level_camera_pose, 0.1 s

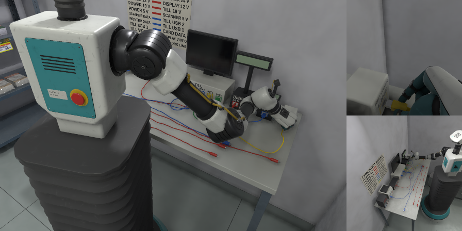R 535 656 859, 30 85 43, 82 0 -57, 4, tips 16 33 125, 16 58 126, 6 45 63, -10 43 56, -22 42 51. Base. Camera 695, 2 59 81, 100 -3 0
R634664465530585543582500443004t500500500i500500500m500500500r500500500l500500500 B500500500

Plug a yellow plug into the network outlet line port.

R634664466530585542582499443000t501510498i501490497
